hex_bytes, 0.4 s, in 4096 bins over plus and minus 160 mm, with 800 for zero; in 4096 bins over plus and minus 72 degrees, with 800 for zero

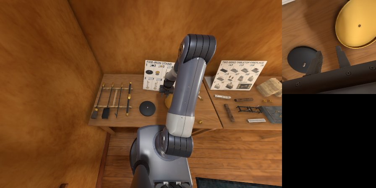R 205 716 433, -1 100 -10, 99 0 -13, 35. Base. Head 0 57. Camera 835, 0 84 54, 100 0 0

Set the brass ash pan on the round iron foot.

8BE9858D780C87680FAE0800800800800800
